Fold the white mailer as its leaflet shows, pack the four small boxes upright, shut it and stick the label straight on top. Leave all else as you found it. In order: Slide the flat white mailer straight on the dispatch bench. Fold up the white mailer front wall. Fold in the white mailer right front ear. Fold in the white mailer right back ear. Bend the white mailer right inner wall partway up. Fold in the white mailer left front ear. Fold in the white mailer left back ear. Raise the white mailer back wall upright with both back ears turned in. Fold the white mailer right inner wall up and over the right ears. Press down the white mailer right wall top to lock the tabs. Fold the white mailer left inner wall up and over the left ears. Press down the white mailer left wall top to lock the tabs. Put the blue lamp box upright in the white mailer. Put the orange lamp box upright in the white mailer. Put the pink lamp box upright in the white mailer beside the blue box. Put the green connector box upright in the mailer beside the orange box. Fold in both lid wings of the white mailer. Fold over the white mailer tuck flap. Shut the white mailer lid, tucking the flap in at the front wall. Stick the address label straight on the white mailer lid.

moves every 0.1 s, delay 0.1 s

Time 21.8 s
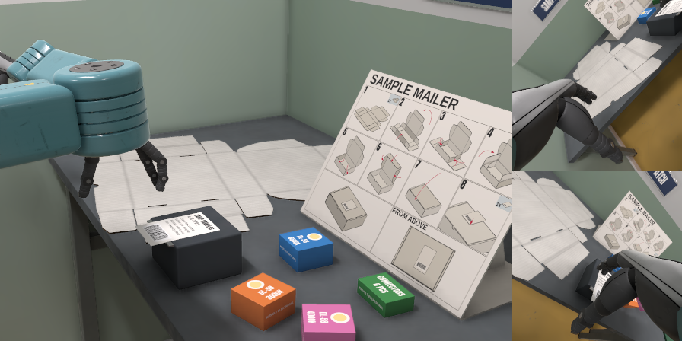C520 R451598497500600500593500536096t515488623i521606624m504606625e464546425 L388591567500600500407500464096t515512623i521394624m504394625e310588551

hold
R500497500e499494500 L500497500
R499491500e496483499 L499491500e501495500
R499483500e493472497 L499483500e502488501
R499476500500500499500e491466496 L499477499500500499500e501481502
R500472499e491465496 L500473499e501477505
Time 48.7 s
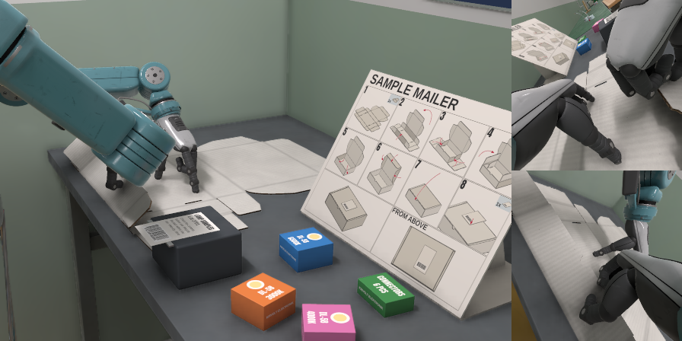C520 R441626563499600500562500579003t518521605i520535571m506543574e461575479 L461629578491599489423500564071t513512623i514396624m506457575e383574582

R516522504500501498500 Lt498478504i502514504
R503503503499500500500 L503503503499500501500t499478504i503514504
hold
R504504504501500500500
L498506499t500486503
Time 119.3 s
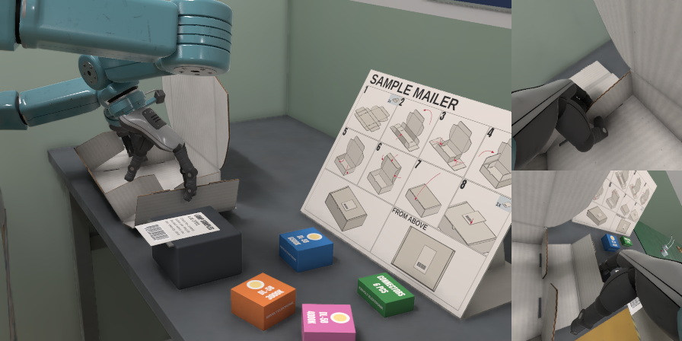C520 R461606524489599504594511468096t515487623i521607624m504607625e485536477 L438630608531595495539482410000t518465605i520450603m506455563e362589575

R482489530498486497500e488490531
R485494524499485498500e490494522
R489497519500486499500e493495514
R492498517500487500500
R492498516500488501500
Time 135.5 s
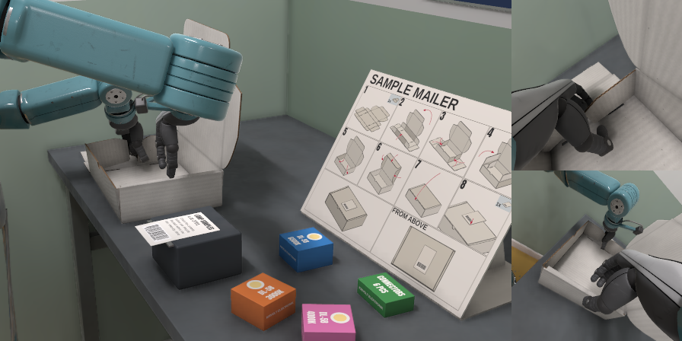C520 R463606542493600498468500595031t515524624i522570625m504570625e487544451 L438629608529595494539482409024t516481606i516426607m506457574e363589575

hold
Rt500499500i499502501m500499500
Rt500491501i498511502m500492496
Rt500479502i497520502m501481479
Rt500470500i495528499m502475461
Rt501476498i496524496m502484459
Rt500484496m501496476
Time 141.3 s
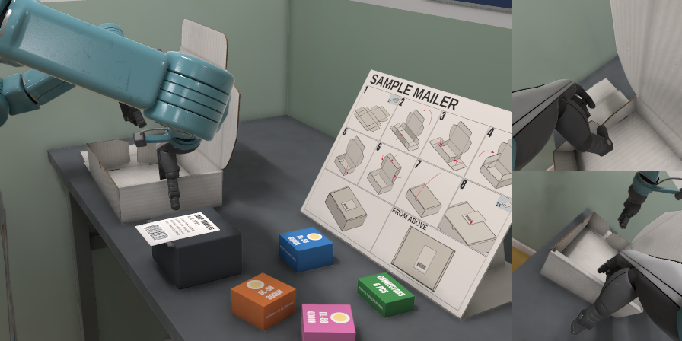C520 R463619542495600502469496595070t515487623i516601625m503543573e485550452 L438608607530595494539482409024t516481606i516426607m506457574e367586578

hold
hold
hold
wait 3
Rm495508518
hold
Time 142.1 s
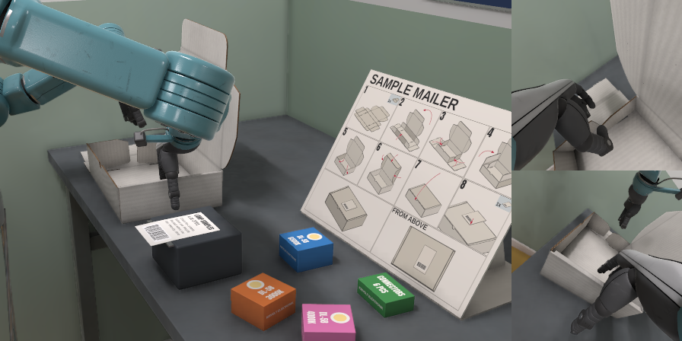C520 R463619542495600502469496595070t515487623i516601625m510543573e485550452 L438608607530595494539482409024t516481606i516426607m506457574e367586578

hold
hold
Rm502508519
hold
hold
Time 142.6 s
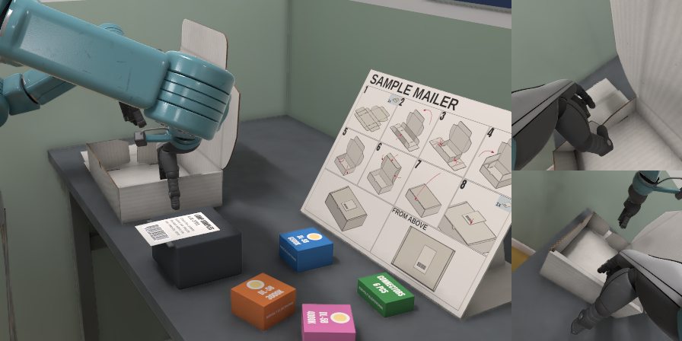C520 R463619543495600502469496595070t515487623i516601625m506543573e485550452 L438608607530595494539482409024t516481606i516426607m506457574e367586578

Rm498507518
hold
hold
hold
Rm496506518
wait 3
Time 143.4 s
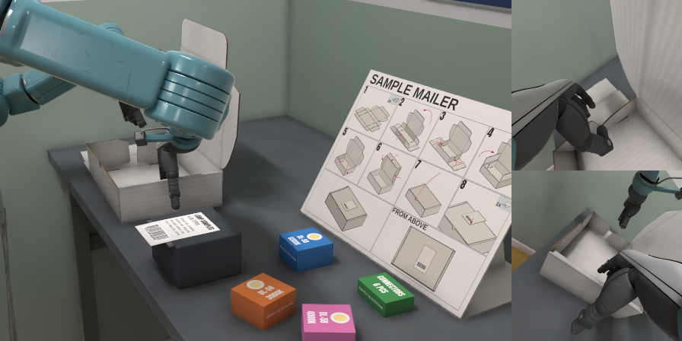C520 R463619543495600502469496595070t515487623i516601625m506543573e485550452 L438609607530595494539482409024t516481606i516426607m506457574e367586578

hold
Rm500506517
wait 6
Rm499505517
hold
hold
hold
hold
hold
Rm501505516
hold
hold
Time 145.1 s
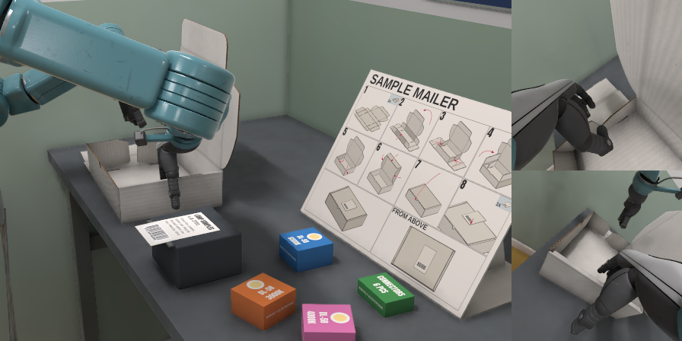C520 R463619543495600502469497595070t515487623i516601625m506542573e485550452 L438609607530595494539482409024t516481606i516426607m506457574e367586578

hold
L502501501
hold
Rm498505516
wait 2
R500501496 L499501507500505503500e497497510
R500480499 L497500514500510506500
R498462504 L495498518501513507500
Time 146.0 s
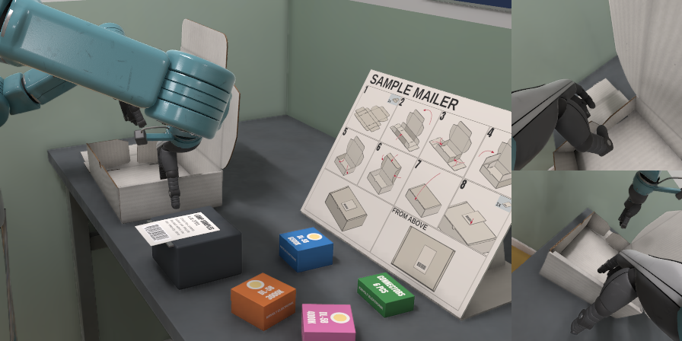C520 R463618542495600500469498595070t515487623i516601625m506543578e485549452 L438609608528596493537483408024t516481606i516426607m506457574e367585579

R495452510m500501497 L492497519501515508500
R489466523m500497488 L491497519501516508500
R483486538m500497488 L492499520501516508500
R481507543e493505545 L492501521501515509500
R483523538500500499500m500499497 L489503523500514509500
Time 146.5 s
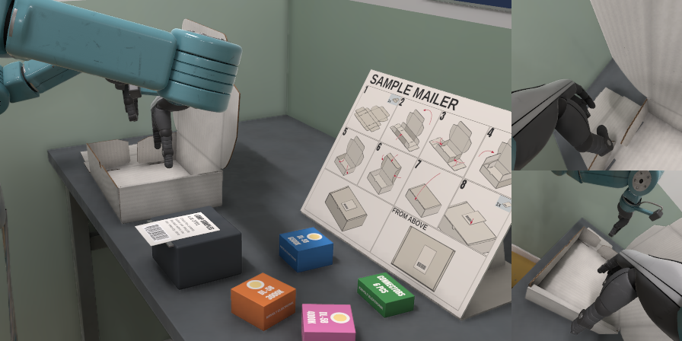C520 R459601552493600498469500595071t515487623i516601625m506544578e486543461 L434607618511599490513488402024t516481606i516426607m506457574e363581589

R493539525501502496500 L485510527500511510500
R502549513502504493500 L481518531501508511500
R504549504502503495500 L479527530501504510500
R502542500 L480533527500501508500
R501533499501500499500 L486537518500499506500
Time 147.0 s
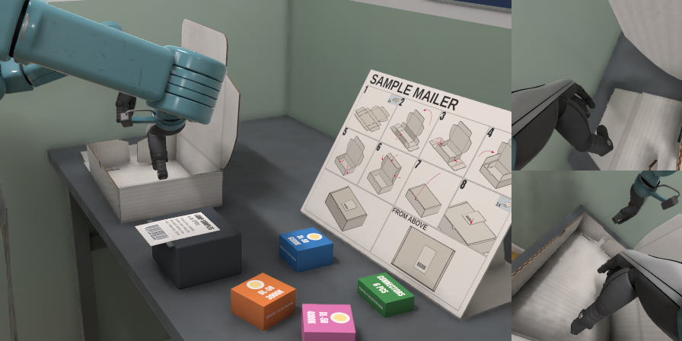C520 R455620564499600499472501596070t515487623i516601625m506544575e480553474 L424614633491599490497489401024t516481606i516426607m506457574e358577596

R500524499 L492535510e498502498
R500513499 L497523503
Ri500505498
Rt501502501i500506498
R501510497i500508497
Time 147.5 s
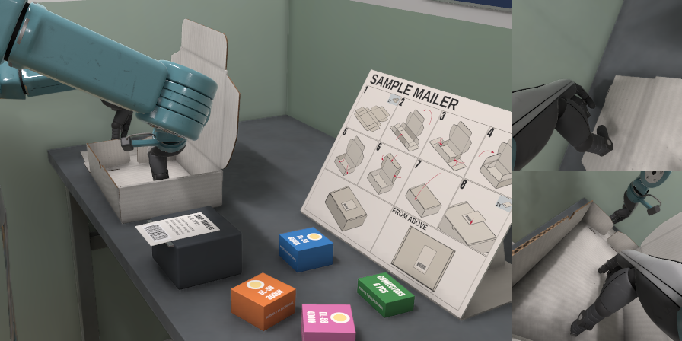C520 R455628564500600501472499596072t515486622i515601625m506543575e477557474 L420627638486598489498489401024t516481606i516426607m506457574e356578595

Rt501503501i500508497
Rt501503501i500508497
Rt501503501i500509497 L500501501
Rt501504501
Ri500509496
Ri500508497
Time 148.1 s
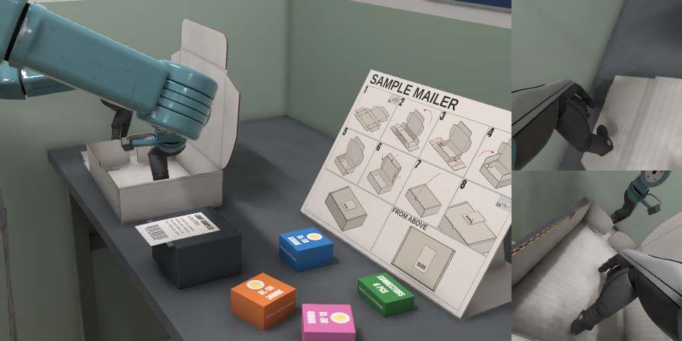C520 R456628564500600501472499596072t515487623i515604624m506543575e478557474 L420627638486598490498489401024t516481606i516426607m506457574e356578595

Ri500508497
Rt501505502
Ri500503499
Ri500502499
R500511498t501505501i500501499 L500507501
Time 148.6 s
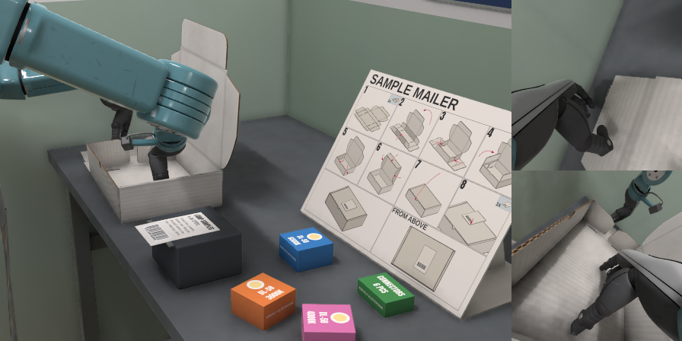C520 R456629564501600500472501596075t515487623i515609622m506543575e477557475 L419627638486598490498489401024t516481606i516426607m506457574e356578595

R500513498i500501500 L499514502
R501514498t501506502 L499515501
Rt501507502i501500500 L501510501
Rt501508502 L503505497
Rt501509502 L505501492
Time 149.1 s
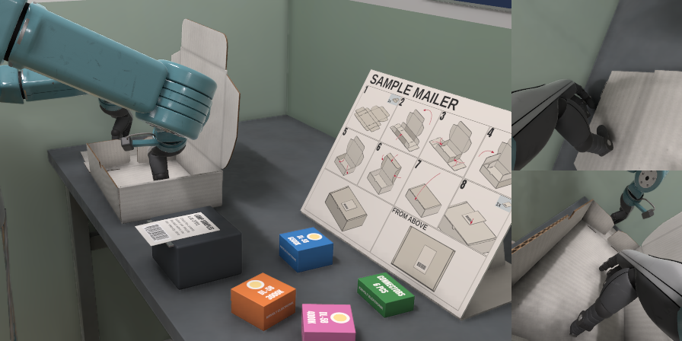C520 R456629564500600500472500596076t515485622i515608623m506543575e477557475 L419632638486598490499489401024t516481606i517426607m506457574e356579594

Ri500499500 L505498491498500501500
Rt501510503 L504492495495500501500i500500501
R500514497i500497501 L503487498492500500500
Rt500509502i500495502 L503483497490501500500i501504499
Rt500508501i500493502 L504481496488501500500i501506499
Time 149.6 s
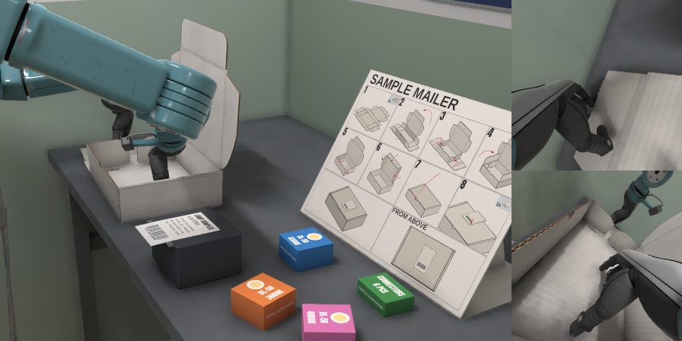C520 R456629564500600500472500596076t515485622i515608622m506543575e477557475 L420628635486597482499482402027t516481606i516422609m506457574e358578595

Ri500491503 L505480495486500500500i501507498
Ri500488503 L506481493485500501500i501508498
Rt500508502i500486504 L507481492484501501500i501508498
Ri501485504 L508482489485501500500i501508498
Ri501483504 L508483486488501500500i501508498
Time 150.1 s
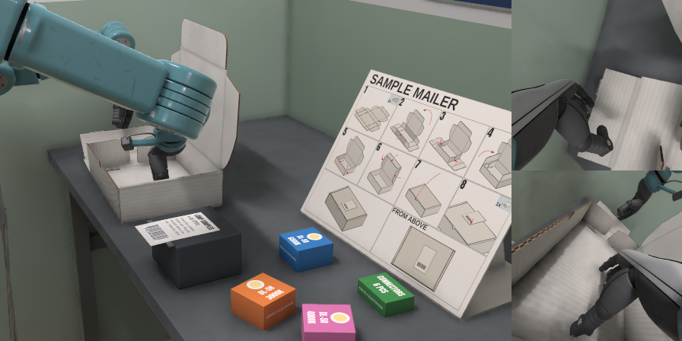C520 R455628565500600501472499596076t515484621i515606623m506543575e477557475 L422617632485590459499459409026t516481606i516423608m506457574e363573598

Ri501484504 L510486482495501500500i501508499
L510488479501501500500
L510490478507502499500
L510490477510504498500i500501500
L510490476512507497500e494508495
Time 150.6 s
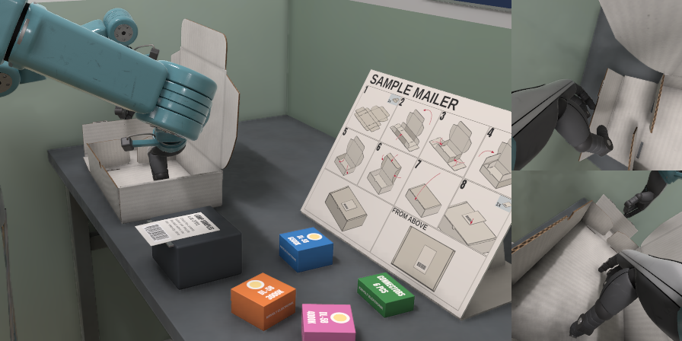C520 R455628565500600502472498596075t515484621i515604624m506543575e477557475 L426609623486591460497459409023t516481606i517430607m506457574e366573597

L510490474512509495500i500499500
Rt500509502 L511490471511510494500
L512490468509511493500i500499501
L513493467507511493500
Rt499509502 L514498466505511494500
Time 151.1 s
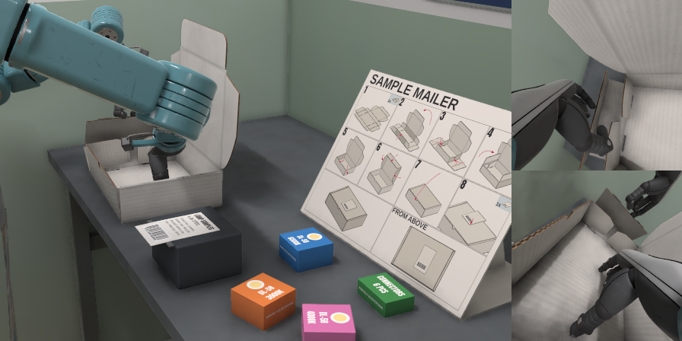C520 R455628565500600501472499596075t515484621i515604624m506543575e477557475 L432604608491598482477480405024t516481606i516427608m506457574e363578593

L514503468504510495500
L513507470504510496500i500500499
L509507480503507498500
L505504492
hold
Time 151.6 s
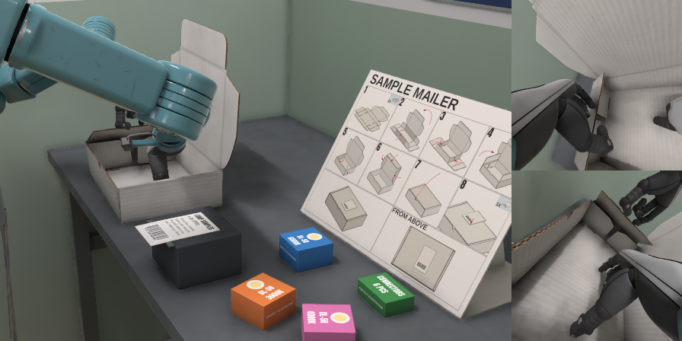C520 R455628565500600501472499596075t515484621i515604624m506543575e477557475 L438605594496599491461490408024t516481606i517426607m506457574e363581588

L501502501i500500501
hold
Li500499501
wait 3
Li499498501
hold
hold
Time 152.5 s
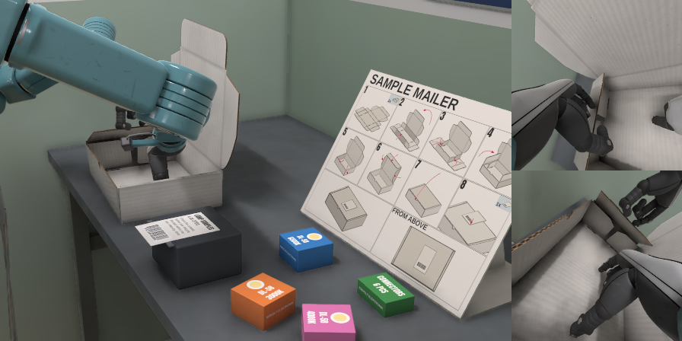C520 R455628565500600501472499596075t515484621i515604624m506543575e477557475 L438605594496599490462490408025t516481606i516426608m506457574e363582588

hold
Ri501485504
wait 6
Li500500501
hold
Le501509486
L501501501e503516471
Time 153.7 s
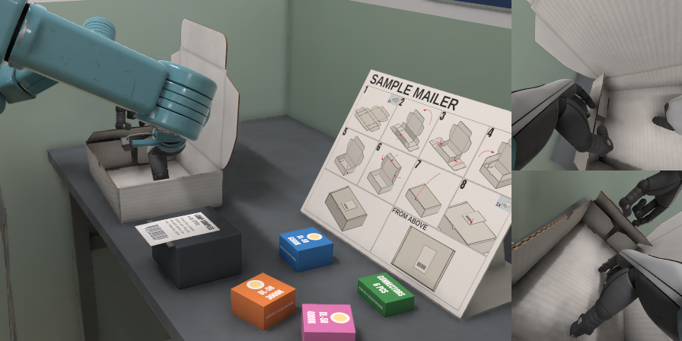C520 R455628565500600501472499596075t515484621i515604624m506543575e477557475 L438605594496599491462490408025t516481606i516426608m506457574e363582588

Le505517464
Le506514463
Ri501486503 Li500500499e508512463
Le507508469
hold
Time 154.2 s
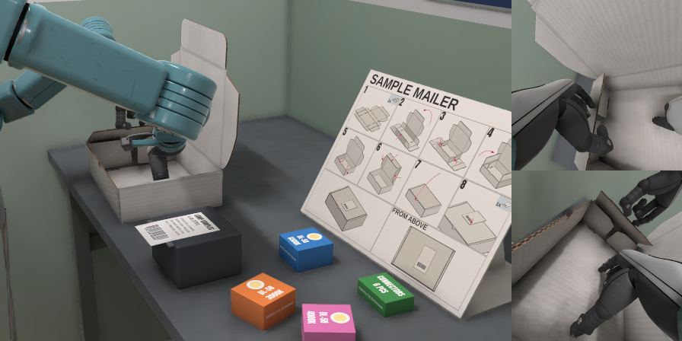C520 R455628565500600502472499596075t515484621i515604624m506543575e477557475 L438605594496599490461489408025t516481606i516425608m506457574e367589570

hold
hold
L501502501
Li500500501
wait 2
L498497494500505500500t500501500i500497501
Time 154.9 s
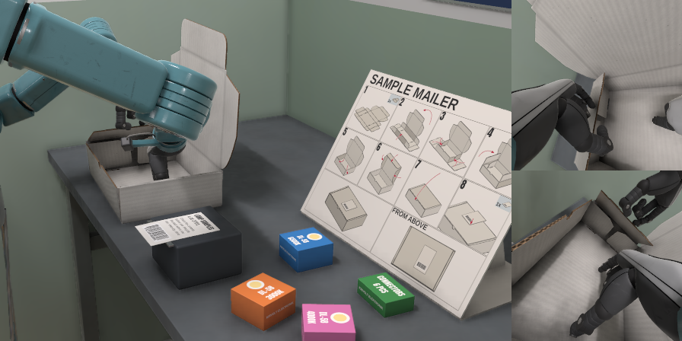C520 R455628565500600502473499596075t515484621i515604624m506543575e477557475 L438605594496599491461490408025t516481606i516426607m506457574e367590567

L494493488501510500500t499507505i498491506
L493491485501512499500t499512512i499483514
L494491486501513499500t499514516i499482516
L495496492501514501500t498516512i501485510e489501511
L496502499500516503500t499517505i503492502e488498522
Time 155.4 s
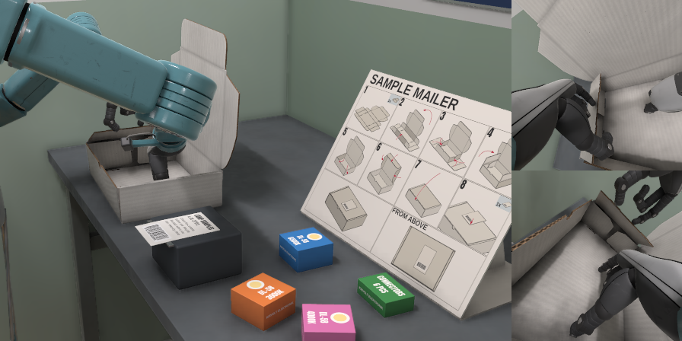C520 R455628565500600502473499596075t515484621i515604624m506543575e477557475 L435601589496600493447492416045t516492619i514407622m506457574e364591567

L497505503500517504500t502513500i503495499e487495527
L497506504501517505500t501508499i503496499e488493527
L498506504502517505500t500505499i501499500e490493522
L498506504503518505500
L498506504503518504500i500502501
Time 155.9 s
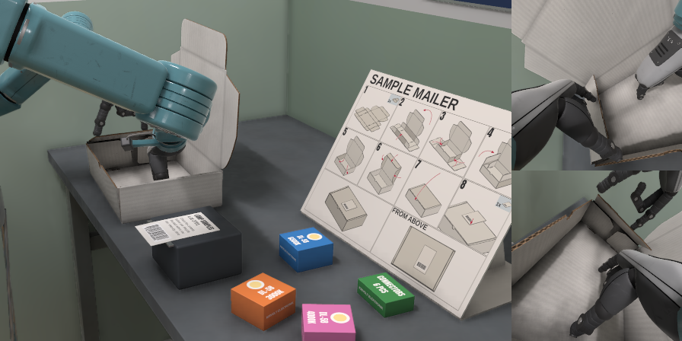C520 R455628565500600502473499596075t515484621i515604624m506543575e477557475 L432603589488599499425490435069t515511623i517398624m506457574e357589579

L498506505503517504500i500503501
L498507505503517504500i499505501
Rt498509502 L499507506504517504500
L499507506504517504500i499505501
L499507506504517504500i500504501
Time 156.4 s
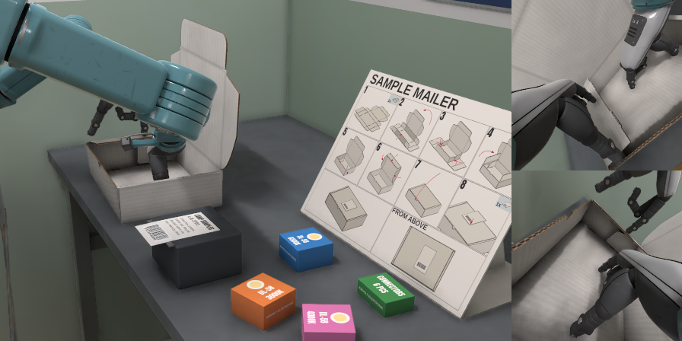C520 R455628565500600502473499596075t515484621i515604624m506543575e477557475 L431605591483598511408488462069t515513623i516401625m506457574e353586585

L498508507504518503500i500505501
L499507506503516502500
L500505504502510501500
Li501504501
Rt499509502 Li501504501
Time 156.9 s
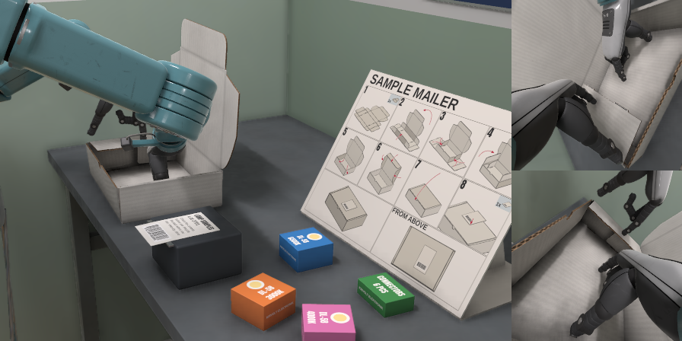C520 R455628565500600502473498596075t515484621i515604624m506543575e477557475 L430607594484596522402486488068t515513623i515403626m506457574e348584590

L500502501i501504501
hold
L501502501
Li500489497
Lm500500503
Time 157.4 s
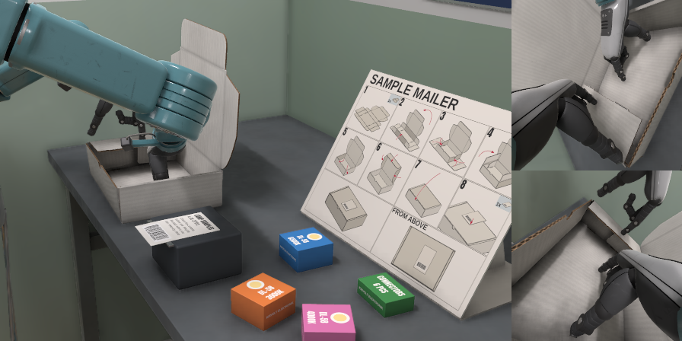C520 R455628565500600502473498596075t515484621i515604624m506543575e477557475 L430607594484596523402486488067t515513623i516405626m506457574e348584590

Li502490498m499499518
Li504496500m498480540
Li504499500m498450545
Li504500500m499441530
Li502499500m500457510
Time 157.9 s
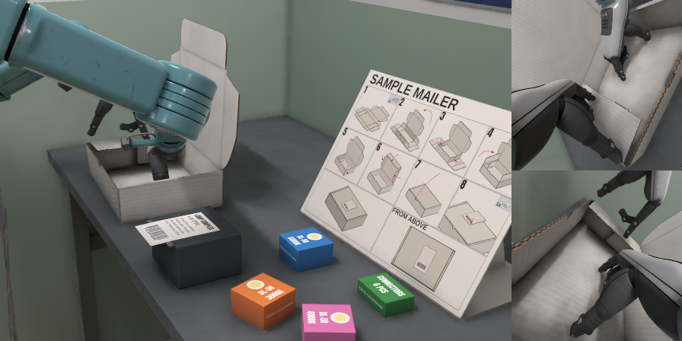C520 R455628565500600502473498596075t515484621i515604624m506543575e477557475 L430608595484596523402486488081t515513623i518395624m504437616e348584590

Li503498499m500480500
Li503497499m500492499
Li503498499m500495499
Li503497499
Li503496499m500499500
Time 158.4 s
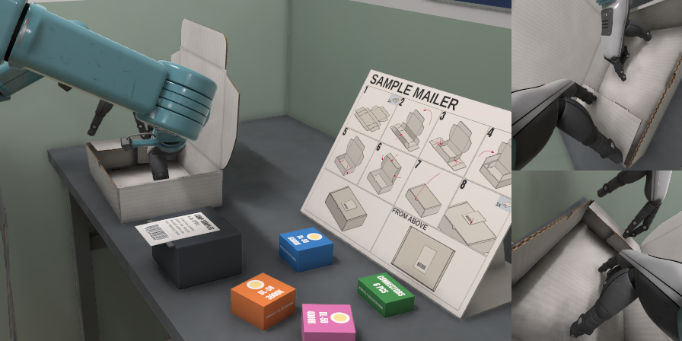C520 R455628565500600502473498596074t515484621i515604624m506543575e477557475 L430608595484596523402486488096t515513623i520396625m504393625e348584590

Lm500501500
hold
Li502498499
Lm500501500
hold
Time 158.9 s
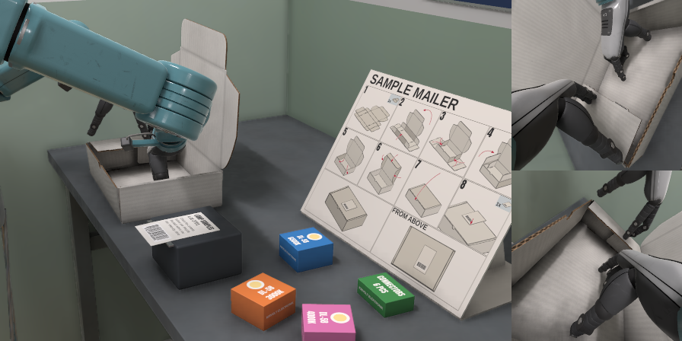C520 R455628565500600502473498596074t515484621i515604624m506543575e477557475 L430608594484596522402486488096t515513623i522393624m504393625e348584590

Li501499500
hold
hold
Li500501500
hold
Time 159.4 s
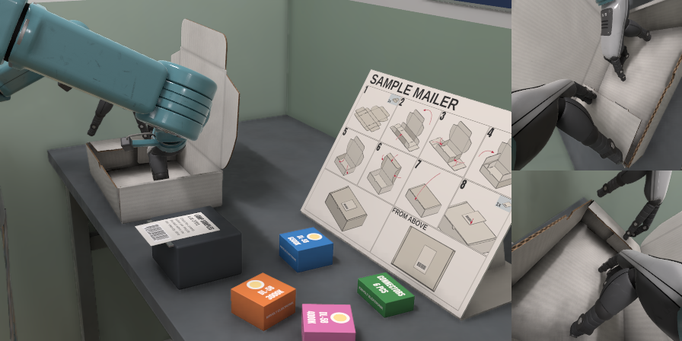C520 R455628565500600502473499596074t515484621i515604624m506543575e477557475 L430608594484596522402486488096t515513623i522393624m504394625e348584590

Li499501500
hold
Li499502501
hold
hold
Li500502500
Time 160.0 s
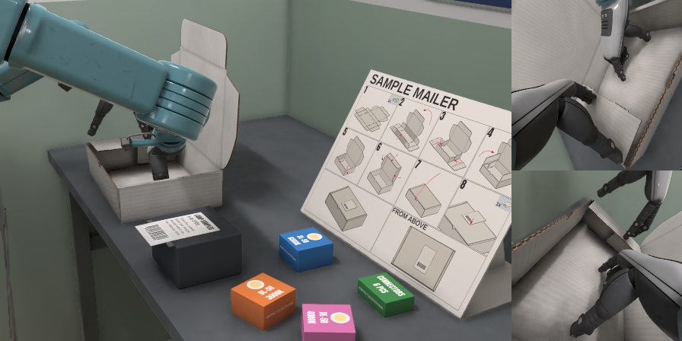C520 R455628565500600502473499596074t515484621i515604624m506543575e477557475 L430608594484596522402486488096t515513623i521393624m504394625e348584590

Li500502500
Li500502500
Li500504501
hold
Li500506502
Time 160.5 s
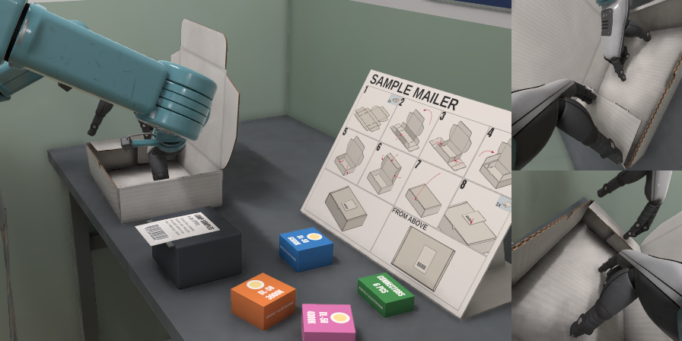C520 R455628565500600502473499596074t515484621i515604624m506543575e477557475 L430608594484596522402486488096t515513623i521394623m504394625e348584590

Li500507502
Li500508502
Li500508502
Li500507502
Li500506501
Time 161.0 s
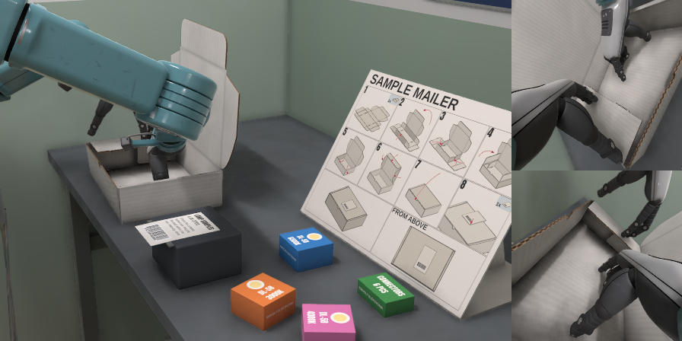C520 R455628565500600502473499596074t515484621i515604624m506543575e477557475 L430608594484596522402486488096t515513623i521402626m504394625e348584590

Li500505501
hold
hold
hold
hold
hold
hold
Li500501500
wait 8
Le503509487
Le506516473
Le509518466
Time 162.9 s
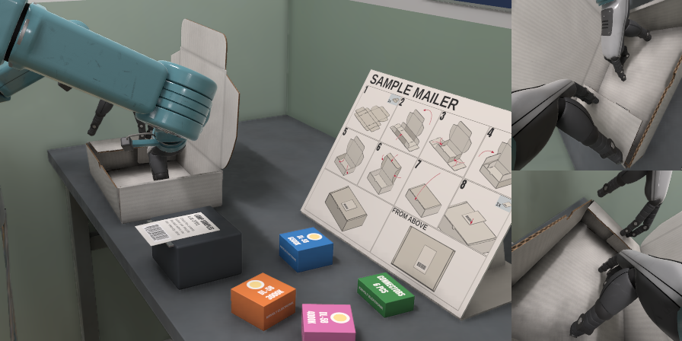C520 R455628565500600502473498596074t515484621i515604624m506543575e477557475 L430607595484596522402486488096t515513623i521406626m504394625e349585588

Le510516465
Le512513464
Le511509469
Ri500486503
hold
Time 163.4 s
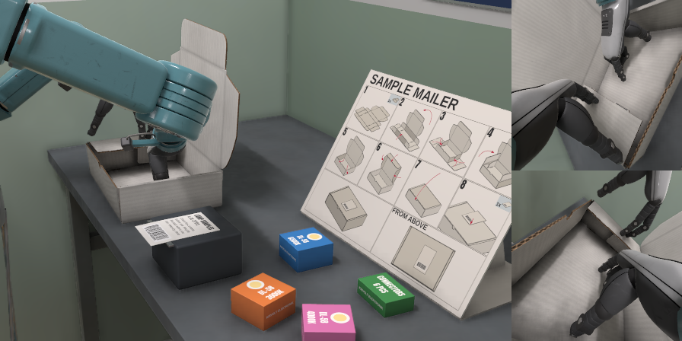C520 R455628565500600502473499596074t515484621i515604624m506543575e477557475 L430608594484596522402486488096t515513623i520406626m504394625e354593571

hold
hold
Ri501486503
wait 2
L500503505499504500500t500495501i501504500m500506500e496498509
L499504508498508500500i501501499e491495519
L498504510497510501500t500494501m500506500
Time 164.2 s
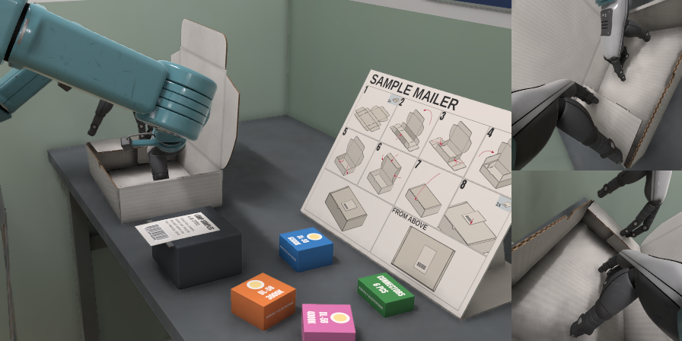C520 R455628565500600501472499596074t515484621i515604624m506543575e477557475 L430608595484596522401486490096t515511623i521406626m504395625e354593571

L499504510497510501500t500493500i500502499m500506500
L500504508498510500500t500494500i500504500m500506500
L501503506499510500500t500494500i500506500m500506500
L502502505500510501500t500494500i500506500m500506500
L502502505500510501500t500494500i500506500m500505500
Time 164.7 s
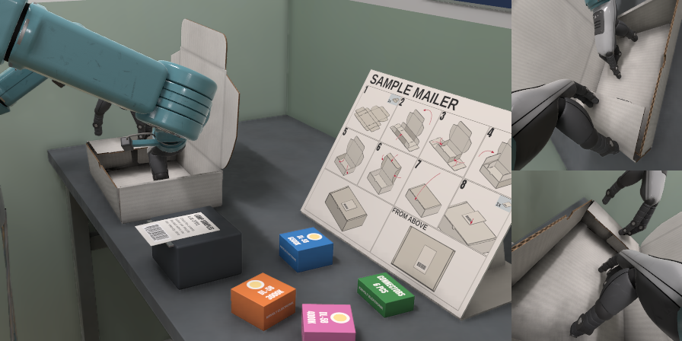C520 R455628565500600502472499596074t515484621i515604624m506543575e477557475 L429609599489597521401486509079t515501624i521408625m504405625e350590578

Ri501486503 L502502505499510500500t500494500i500506500m500505500
L502502505498510500500t500494500i500506500m500505500
Rt500508502 L503502505498510501500t500494500i500506500m500505500
L503502505497510501500t500495500i500506500m500505500
L503502505497510501500t500495500i500506500m500505500
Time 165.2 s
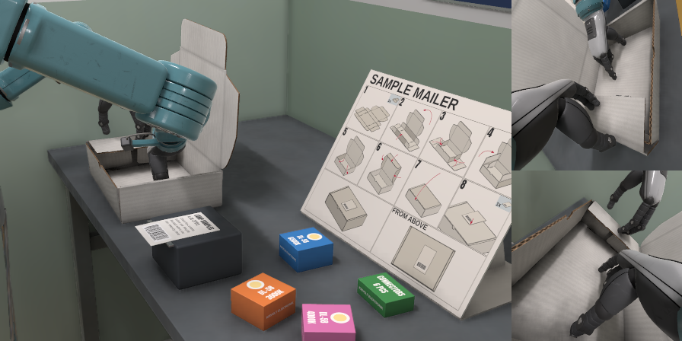C520 R455628565500600502473499596074t515484621i515604624m506543575e477557475 L430609601492597521405487527062t515492624i521416625m504413625e350588583

L503503505497510501500t500495500i500506500m500505500
L503503505497510500500t500496500m500505500
Rt499509502 L502503505497510500500t500496500i500505500m500505500
L502503504497510501500t500496500m500505500
L503503504497510501500t500496500i500505500m500505500
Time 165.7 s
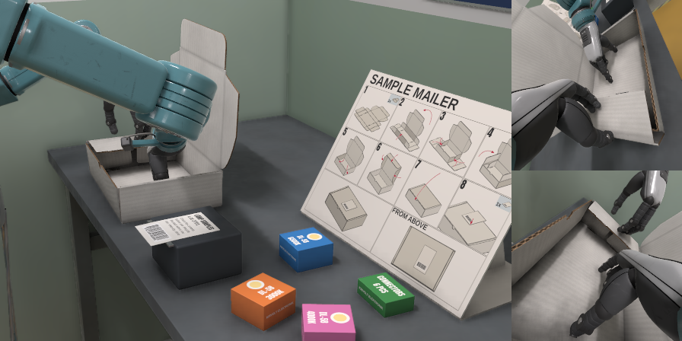C520 R455628565500600502472498596074t515484621i515604624m506543575e477557475 L432609603496598517412489545049t515485624i521421625m504421625e352585587

L503503504497510501500t500496500m500504500
L503503504497509501500t500496500i500504500m500504500
L504504503497509501500t500496500i500504500m500504500
L504504503497510502500t500496500i500504500m500504500
L504503503497510502500t500496500i500504500m500504500
